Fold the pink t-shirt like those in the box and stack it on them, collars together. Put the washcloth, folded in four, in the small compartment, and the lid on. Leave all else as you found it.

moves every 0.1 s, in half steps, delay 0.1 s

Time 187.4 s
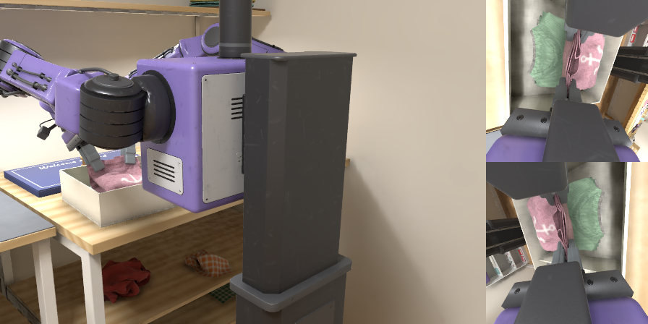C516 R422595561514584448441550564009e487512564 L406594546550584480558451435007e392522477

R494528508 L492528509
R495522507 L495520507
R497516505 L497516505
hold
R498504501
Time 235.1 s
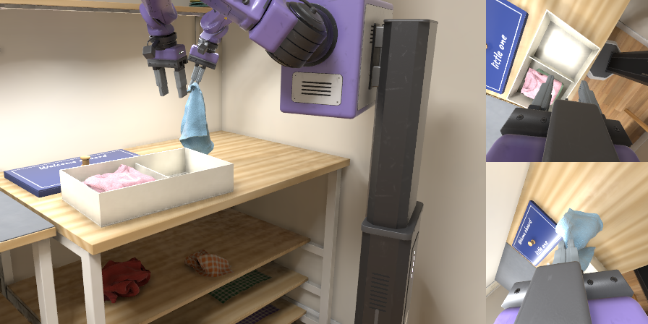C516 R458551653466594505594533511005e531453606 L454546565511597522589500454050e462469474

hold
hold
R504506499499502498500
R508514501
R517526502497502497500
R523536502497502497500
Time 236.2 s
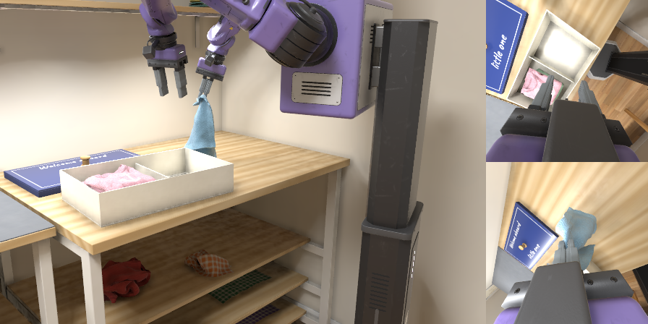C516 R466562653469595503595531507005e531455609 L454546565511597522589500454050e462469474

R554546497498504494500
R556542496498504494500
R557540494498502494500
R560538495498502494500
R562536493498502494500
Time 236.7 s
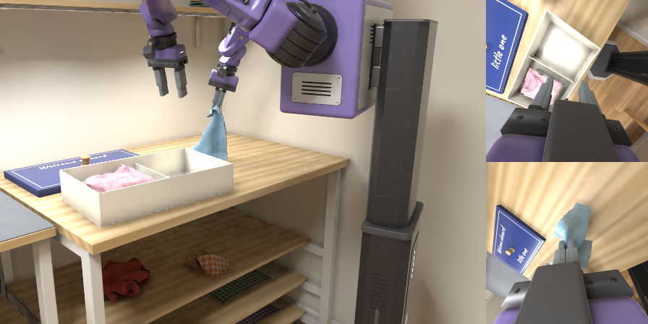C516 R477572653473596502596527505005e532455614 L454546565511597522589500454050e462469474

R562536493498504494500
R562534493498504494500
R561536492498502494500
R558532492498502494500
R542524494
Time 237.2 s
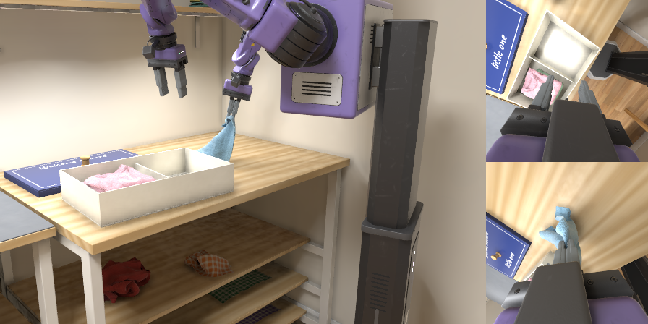C516 R490579651476597501597524503005e535455619 L454546565511597522589500454050e462469474

hold
hold
hold
hold
hold
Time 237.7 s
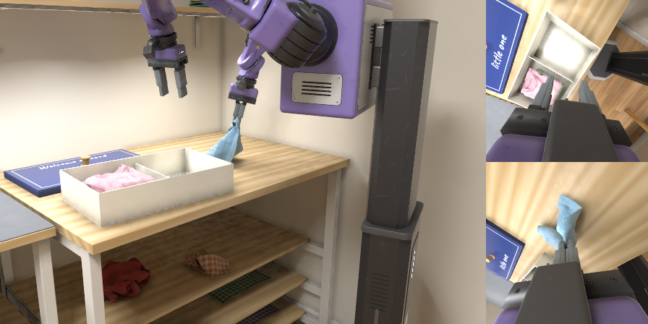C516 R494582651478597500597522502005e537455621 L454546565511597522589500454050e462469474

hold
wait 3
R517514496499502498500
R538526492499502496500
R555538491499502493500
R561540492498500491500
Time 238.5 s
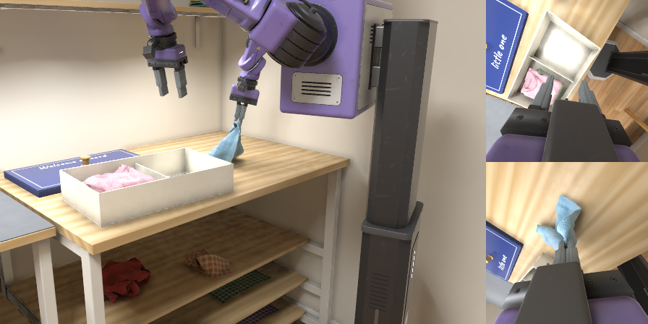C516 R497583650478598500598522502005e537456623 L454546565511597522589500454050e462469474

R559542490500500490500
R558542489500500490500
R557542487500500490500
R558542489500500490500
R558542489500500490500
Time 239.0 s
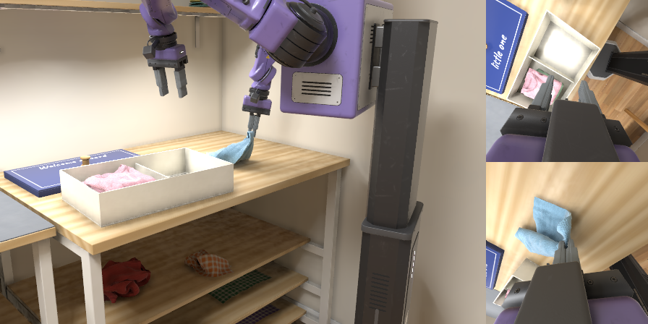C516 R508592649484599500599516502005e538459629 L454546565511597522589500454050e462469474

R558542489501500489500
R557542487501500489500
R555542489501500489500
R557542487500502490500
R557542487500500490500
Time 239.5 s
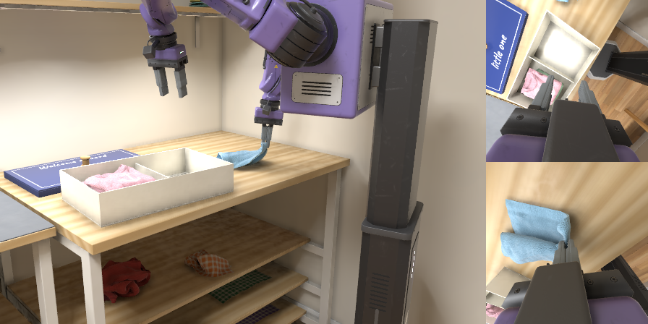C516 R521602646492600500600508502005e538465634 L454546565511597522589500454050e462469474

R551540490500500490500
R544534490500500490500
R534526491501500492500
R525518493501500494500
R516512495
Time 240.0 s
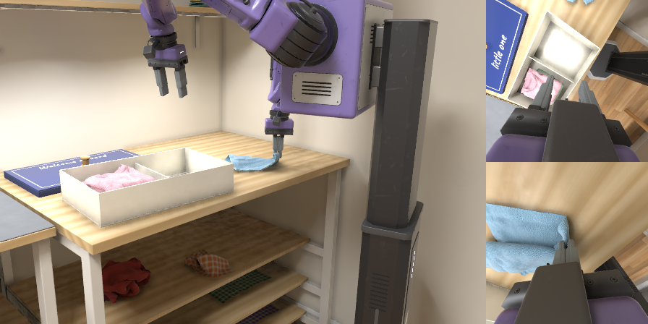C516 R531609644498600500600502502005e538471639 L454546565511597522589500454050e462469474

hold
hold
R500500500
hold
R500500500500500500510
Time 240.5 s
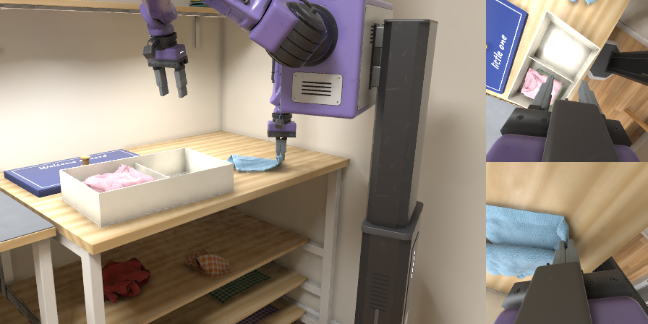C516 R534611644500600500600500502005e539472640 L454546565511597522589500454050e462469474

R502504499500500500504
R506508501499500498504
R512510498
R519508498500500500504
R527506498
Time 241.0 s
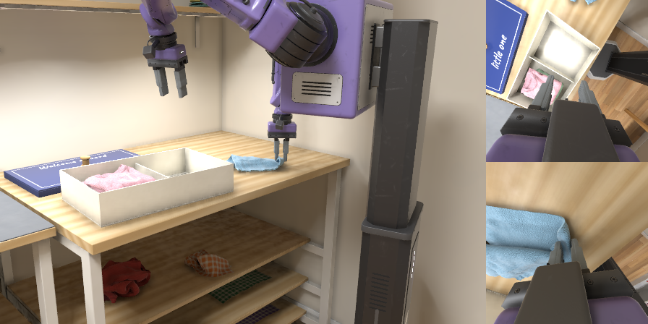C516 R534612643500600500600500502019e538473641 L454546565511597522589500454050e462469474

R534502498
R539500497
R537498495502500499505
R535494495502496499500
R532488495500492500503
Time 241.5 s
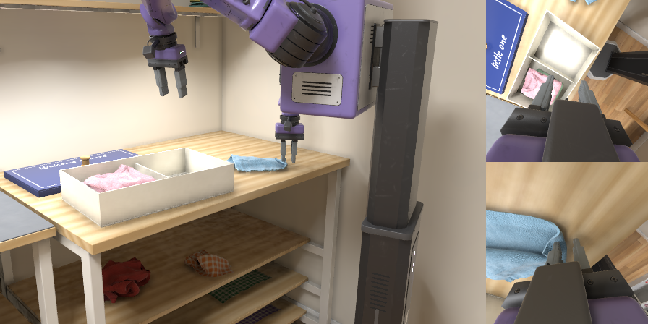C516 R541613643500600500600500502025e545474646 L454546565511597522589500454050e462469474

R529480494500490500500
R523472494499490498500
R516468497499490498500
R509464498500488500503
R504464499500486500500
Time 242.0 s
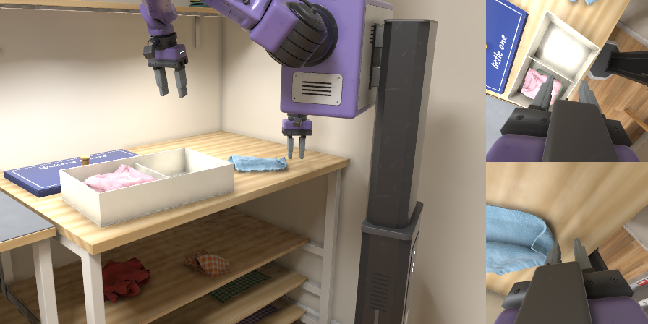C516 R547609642500600500600500507028e549470646 L454546565511597522589500454050e462469474

R502462499500484500500
R500462500500484500500
R497462500500486500500
R496462501500486500500
R494462502499486498503
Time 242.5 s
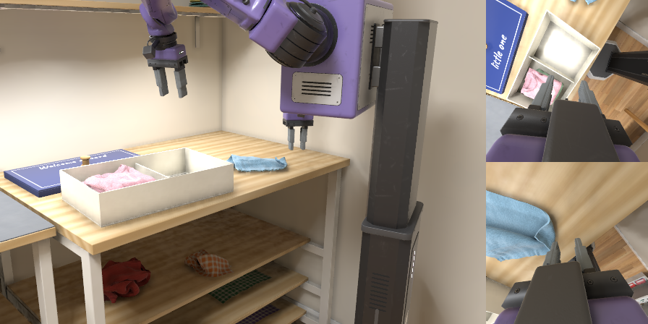C516 R547600642500600500598500519031e551462641 L454546565511597522589500454050e462469474

R490464503500486500500
R488464504500486500503
R487466503500488500500
R487466506500488500500
R485470504500490500500
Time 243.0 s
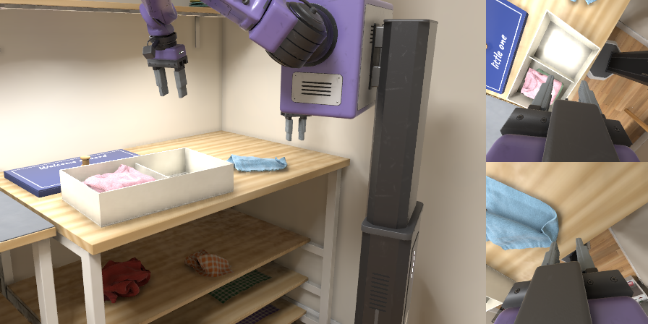C516 R546593642500600500596500528035e550454633 L454546565511597522589500454050e462469474

R485474504500490500500
R488480504
R490486503500494500500
hold
hold
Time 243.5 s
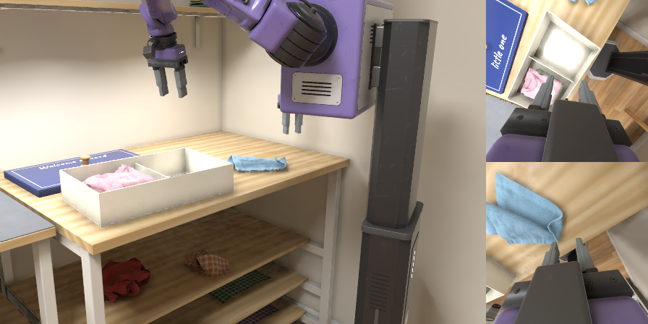C516 R543587643500600500594500535035e550450627 L454546565511597522589500454050e462469474

hold
hold
R497500500 B500500499
L501498502 B500500497
R497500500 L503500503 B500500495
R496500498 L504500507500502500500 B500500493
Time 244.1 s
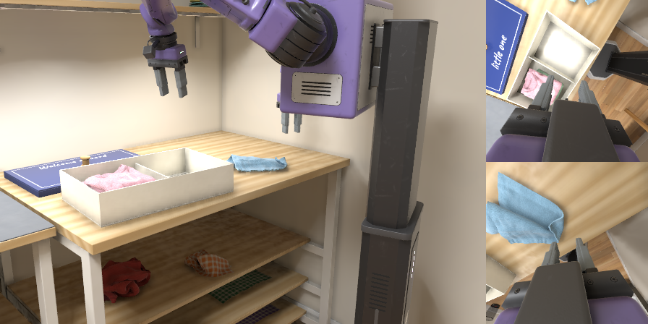C516 R542587643500600500593500536035e550450627 L454546566511597522589500454050e462469474

R493500498500498500500 L505500509 B500500491
R489500499 L503500510 B500500489
R486498499500496500500 L502500509500502500500 B500500488
R482498497500496500500 L504500507 B500500486
R478500495500494500500 L504498507500504500500 B500500484
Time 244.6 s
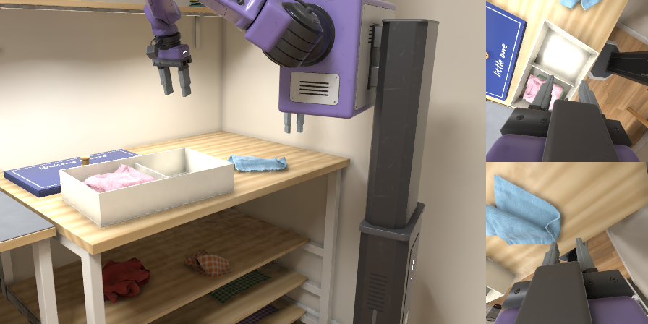C516 R544587644500600500594500534035e552450626 L456546572513597521586500449050e460469480

R475500495500494500500 L504498507 B500500482
R472500494500492500500 L504498507 B500500482
R469500494500492500500 L504500507 B500500480
R465500492500492500500 B500500479
R462500492500490500500 L504500505500502500500 B500500478
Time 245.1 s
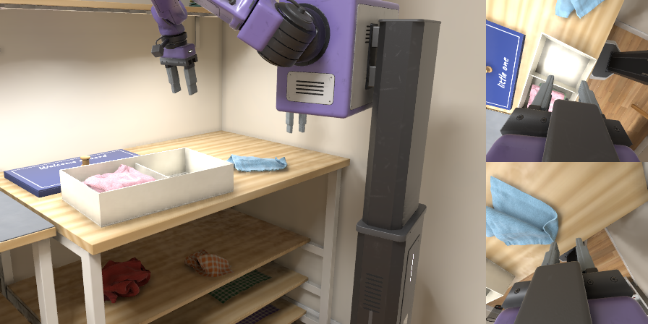C516 R546587644500600500595500532035e554450625 L460546579514597520582500443050e457468488

R460500492500490500500 L504500505 B500500477
R458500493500490500500 L504500505 B500500476
R457500491500490500500 L502500506 B500500475
R454500491500488500500 B500500475
R454498491500488500500 L501500502500502500500 B500500475
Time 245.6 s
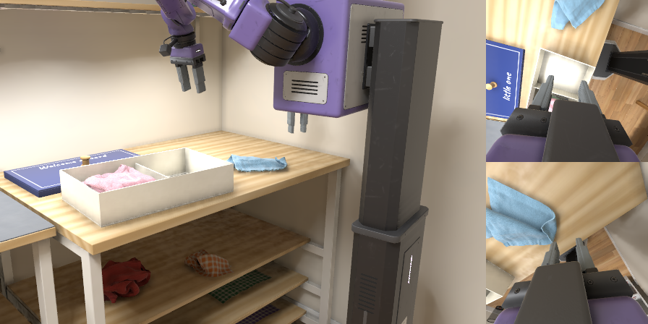C516 R548587645501600500595499531035e556451622 L466546590516597518576500435050e455468499

R451498491500488500500 L501500502 B500500475
R451500491498488501500e469506478 B500500474
R451500491498488501500e469508478 B500500474
R451500491498488501500e471508480 B500500474
R451500491500488500500e474506480 B500500475
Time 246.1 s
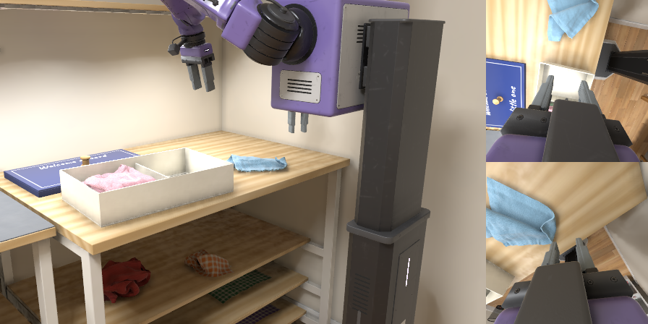C516 R548587645501600500595499531035e558453618 L472546600518597517569500428050e453469510

R450500489500488500500 L499500498 B500500476
R451500491500488500500 L497500497 B500500477
R451500491501488502500 B500500478
R454500491501488502500 L497500497500498500500 B500500478
R454500491500490500500 L499500496 B500500479
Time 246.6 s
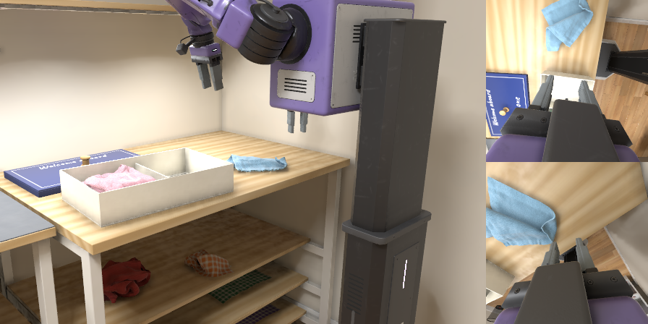C516 R547587645501600500595499532035e560454615 L479546607519597515563500422050e451468519

R458498493500490500500 L499500496 B500500480
R460500492500490500500 L496498495 B500500482
R461500493500490500500 L496498495500498500500 B500500484
R462500492500492500500 L495500494 B500500486
R465500492500492500500 L495500494 B500500487
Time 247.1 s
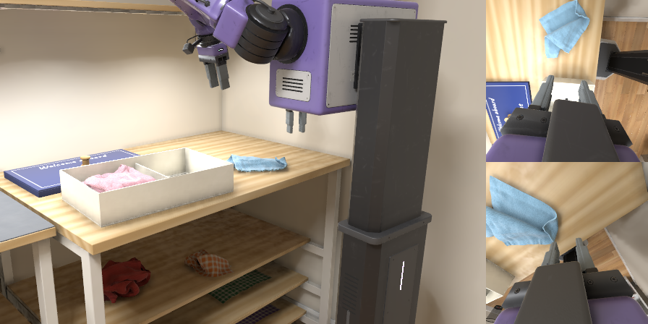C516 R546587644501600500595499533035e562456612 L483546612520597514558500419050e451468527

R471500493500492500500 L495500494500498500500 B500500488
R473500496 L495498494 B500500490
R476500496498494501500 L493500495 B500500493
R478500495498494501500 L493500495500498500500 B500500495
R482498497 L492500494 B500500496
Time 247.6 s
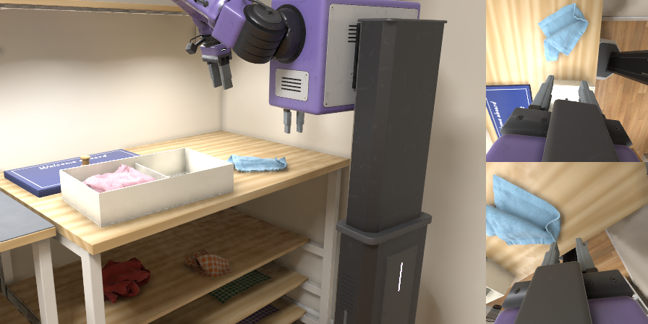C516 R544587644501600500594499534035e562457610 L485546614520597514556500417050e450468530

R487498497500496500500 L494500492500498500500
R490500498 L495500494500498500500
R493500498 L495500494
R493500498 L496500495500498500500
hold
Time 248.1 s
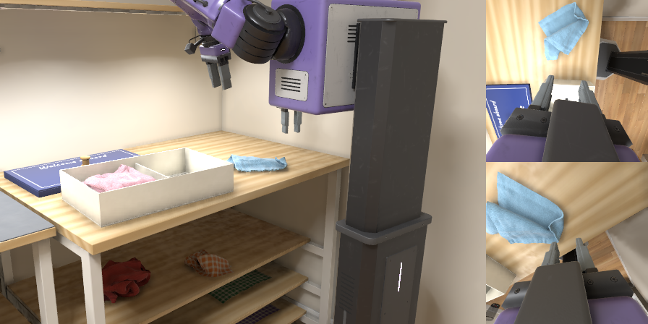C516 R542587643501600500593500536035e561458609 L484546613520597514557500418050e450468529

hold
hold
hold
L504510502498502501500
L508522504500504503497
L512538506498508504500
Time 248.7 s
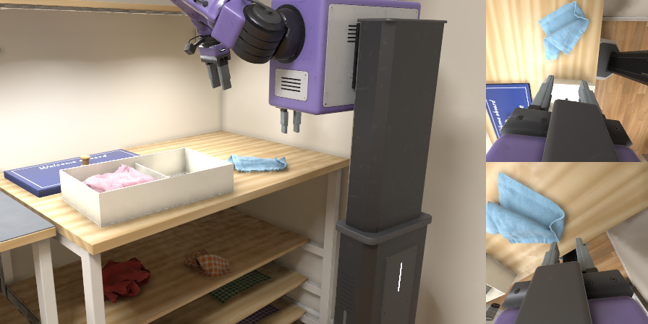C516 R541587643501600500593500536035e561458609 L484546613520597513557500418050e450468529

L516550510499510506500
L521564514498512507500
L523574515496514508497
L525580515496516508500
L525584515496516508500e518538560
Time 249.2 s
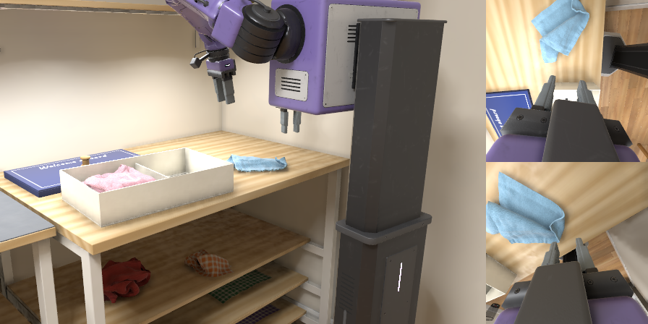C516 R541587643501600500593500536035e561458609 L488559615516598510550500413044e452471537

L525584515498516510500e520540559
L527584517498516510496
L527582517498516510500
L528582516496516511500
L527582517496516511500
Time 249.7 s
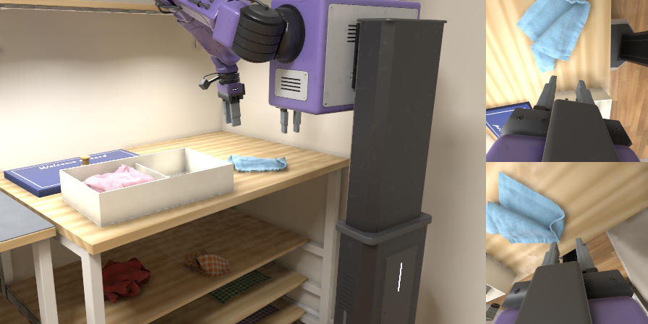C516 R541587643501600500593499536035e561458609 L493575619511599506540501408040e457479550

L525584515498516510496
L525584515498516510500e534556547
L525582515498516510500
L524574514496514508500
L521564514498512507500
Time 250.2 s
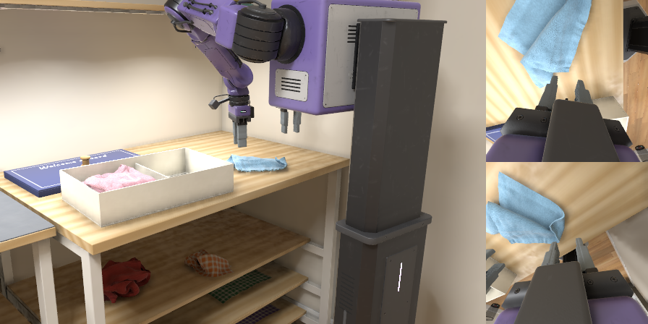C516 R541587643501600500593500536035e561458609 L499595623503600501528500404036e464490561

L516550510499510506500
L512536508501508504497
L505520503
hold
hold
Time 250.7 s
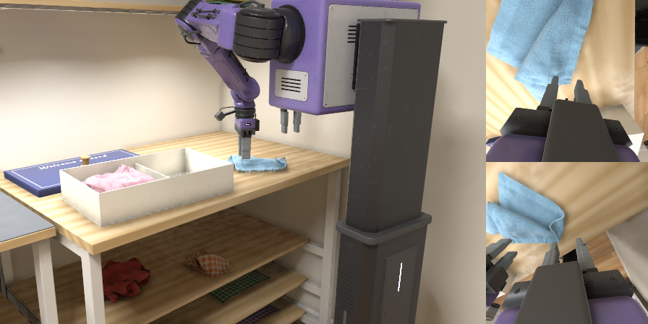C516 R542587643501600500593500536035e561458609 L502604624500600500522500402033e470497567

L500500500
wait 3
R497504500500504500503
R494510499500508500508
R490518500500516500500e492514509
R487524500500520500506e491518515
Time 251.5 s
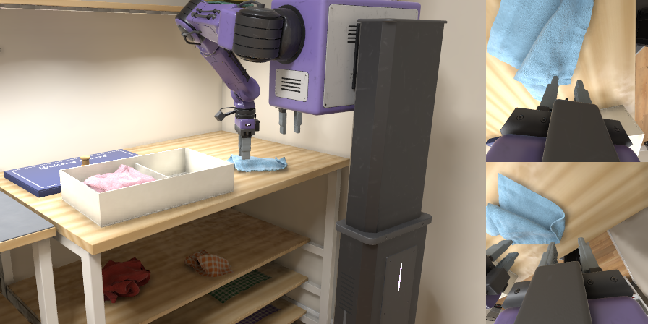C516 R541588643501600500594500533043e561459609 L502604624500600501522500402033e470497567

R484530500500526500500e491522520
R482534500501530502506e487528519
R480538501501534502500e483532514
R479538499501534502505e482534512
R480534501501532502500e485530513
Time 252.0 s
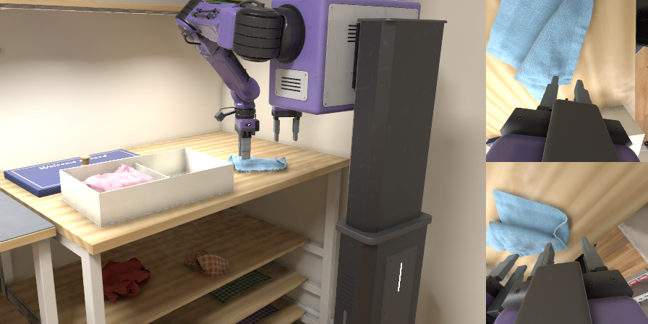C516 R537595643500600500599500512060e558464612 L502604624500600501522500402033e470497567

R483530501500526500500e490526513
R487524500500522500500e493522511
R490518500500516500500
hold
R497504500500504500503
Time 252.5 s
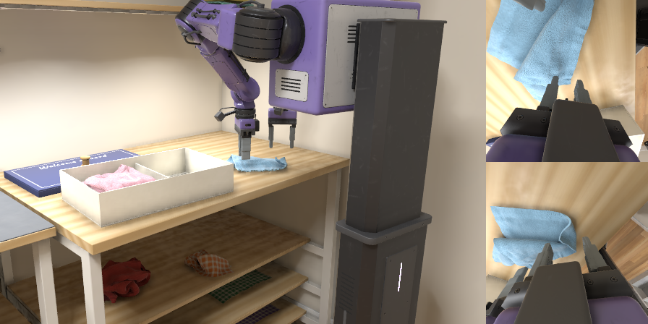C516 R534600644500600500600500495060e555469614 L502604625500600500522500402033e470497567

R500500500
hold
hold
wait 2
R502502499 L498502501
R502504499500500500497 L498506501498500501500
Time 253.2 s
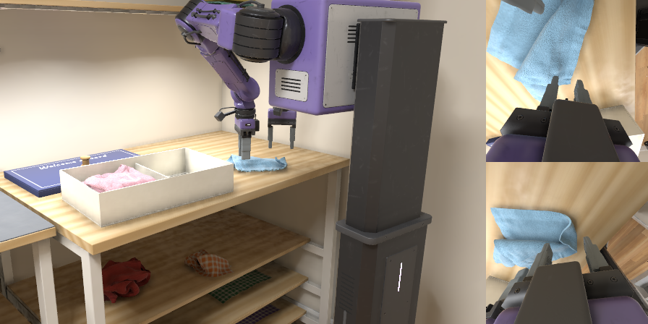C516 R534601644500600500600500494063e555470614 L502604624500600501522500402033e470497567

R503508497 L498512504
R503512497 L498516504498500501497
R506516498501500502497 L498520504500500500497
R506520498501498502495 L498524504
R505522496 L498524504
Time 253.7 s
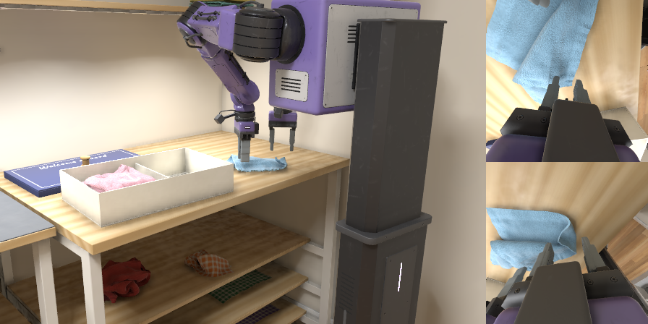C516 R535603643500600500600500494055e555471615 L502607625500600500522500402030e471499568

R505526496 L498526504
R503526497 L498524504
R502526499 L498524501
R500526500 L500522500
R500526500 L499522498
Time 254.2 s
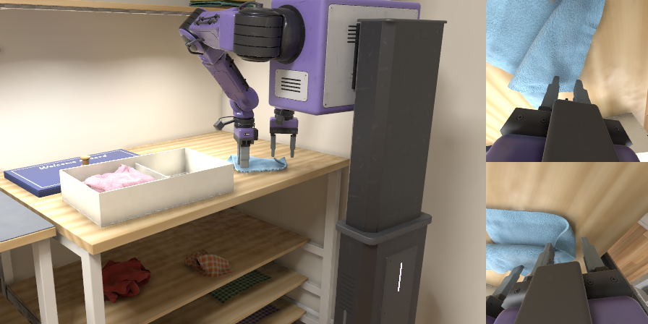C516 R535608643500600500600500495055e554475617 L501613626500600500522500402030e472504568

R500524500 L500518500
R500520500 L500516500
R500516500 L502512499e500514500
R500512500 L500512497e497518500
R498508501 L500512497497500500500e500514500
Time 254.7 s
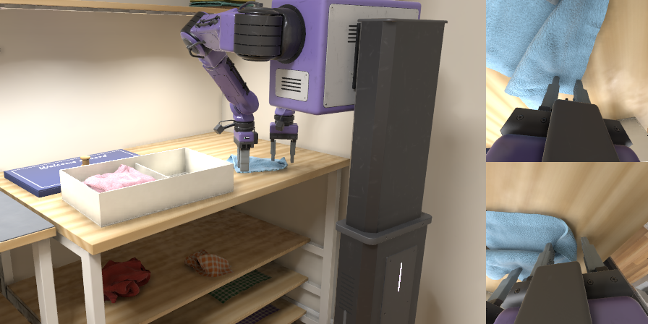C516 R536613643499600500600501494055e553479619 L501615626500600501522501402030e473506569

hold
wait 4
R500502503
hold
hold
R500500503500500500493 L500510500497500500495
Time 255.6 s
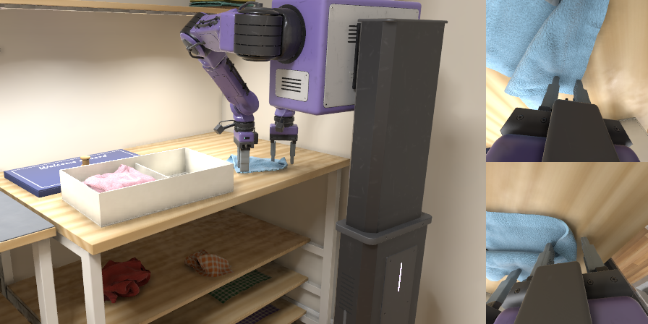C516 R536614643499600500600501495055e553480619 L501615626499600501522501402030e473506569

R501500502500500500487 L500510500497500500490
R504500502 L500510500496500498497
R504500499500500500493 L500510497496500498497
R503500500
R504500502500500500492 L500510500497500500494
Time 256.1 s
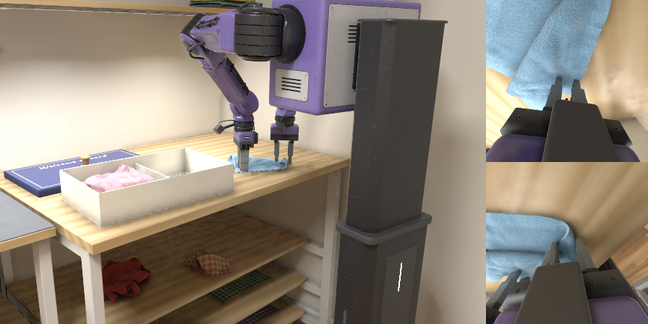C516 R536614643499600500600501494035e553480620 L501615627500600501522501402018e473507569

L500510500
R504500502500500500494 L499510498497500500497
R503500500 L500510500
R504502499500500500494 L500510497497502500496
R504502499 L500510500
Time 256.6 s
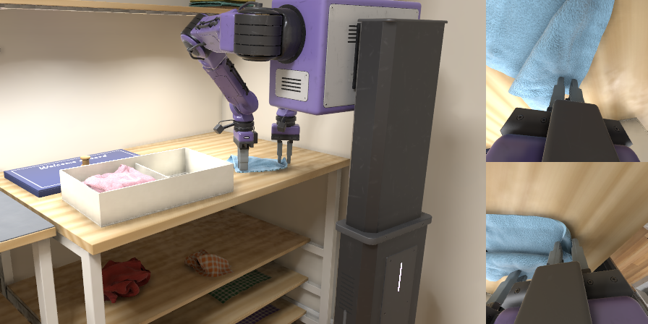C516 R537614643499600500600501495021e554480620 L501615627500600501522501402013e473507569

R506502501499500498494 L500510497497500500497
hold
R504500502500500500495 L500510497497500500495
R503500500500500500495
R503500500 L500506500
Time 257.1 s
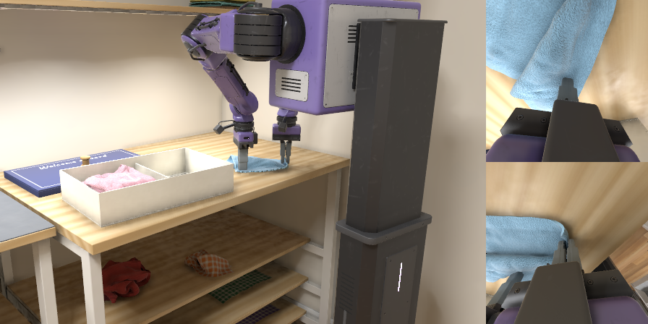C516 R538614643500600500600500495007e554480620 L501616628500600500522500402000e474508569

R503500500
hold
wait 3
L500504500
L500500500500500500510
L500492500500500500506
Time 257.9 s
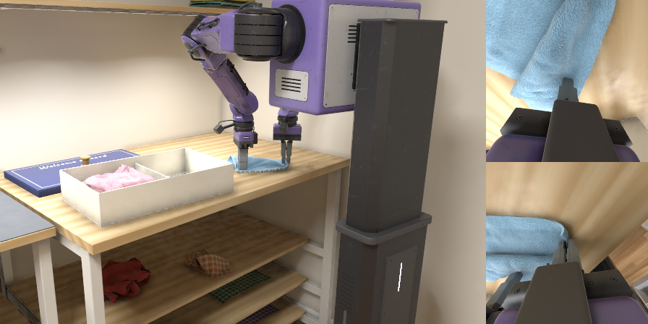C516 R539614643500600500600500495007e554479621 L501616628500600500521500402000e474508569

L499486498500500500507
L501478494
L501474489500500500521
L500476484
L499482483500500500505
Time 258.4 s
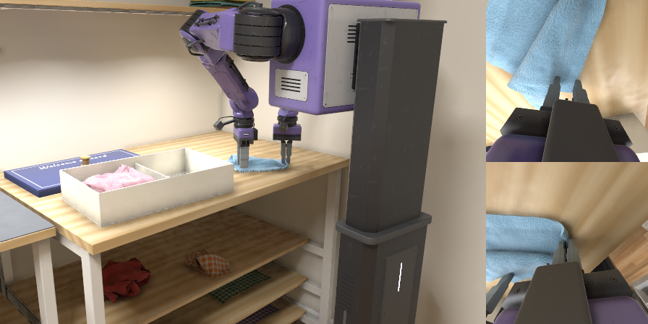C516 R538614643500600500600500495007e554479621 L501612627500600500521500402027e473504569

L497488484
L498494488
L499496493
hold
L500500497
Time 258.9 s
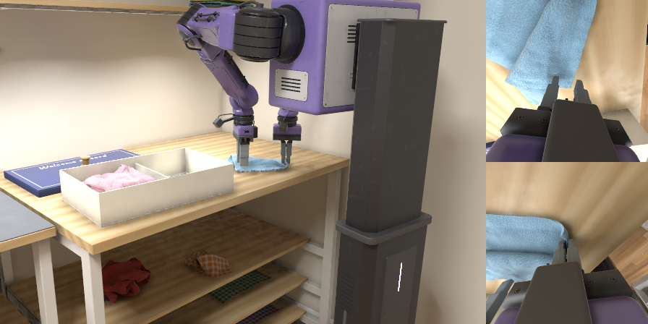C516 R538614643500600500600500495007e554479621 L501610624500600500522500402032e471501568

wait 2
L500502500
L500504500503500500503
L500508500506500501500
L500512500510500500503
L498514501513500503500e495500497
